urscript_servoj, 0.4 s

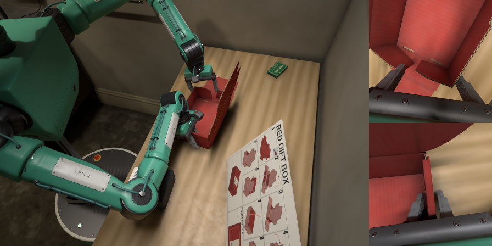R joints 63 14 -86 96 38 -103 96, 574 -23 22, 37 -29 -88, -34 -93 16, 27. L joints 97 43 -117 103 79 -59 -37, 609 223 69, 21 -4 -98, -96 18 -21, 101. Torso joints 610. Base. Camera 618 -582 905, -9 59 -80, 100 3 -8
servoj([1.0964, 0.2422, -1.4927, 1.6740, 0.6695, -1.8013, 1.6741]) # right
rq_move(192) # right
servoj([1.6905, 0.7554, -2.0468, 1.8018, 1.3854, -1.0333, -0.6518]) # left
rq_move(21) # left
set_torso([0.610])
set_base([0.000, 0.000, 0.0000])

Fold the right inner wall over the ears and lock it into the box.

servoj([1.0847, 0.2335, -1.5171, 1.6492, 0.6336, -1.7879, 1.6798]) # right
servoj([1.6899, 0.7527, -2.0452, 1.7933, 1.3930, -1.0341, -0.6601]) # left
set_torso([0.609])
